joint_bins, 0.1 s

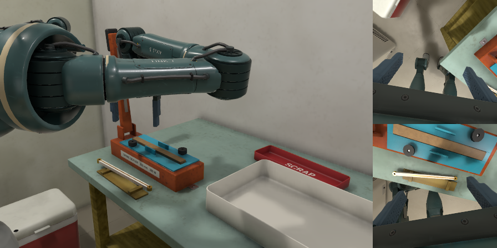R joints 87 60 -79 128 -86 98 -112, 353 -222 175, 0 0 -100, 0 -100 0, 110. L joints 87 26 -76 93 88 -102 66, 473 86 192, 0 0 -100, 0 -100 0, 110. Torso joints 391. Base. Camera -383 -603 462, 89 29 -34, 31 -95 0

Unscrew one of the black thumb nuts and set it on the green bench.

128 129 128 129 128 128 128 255 128 128 128 129 128 128 129 255 128 134 119 136
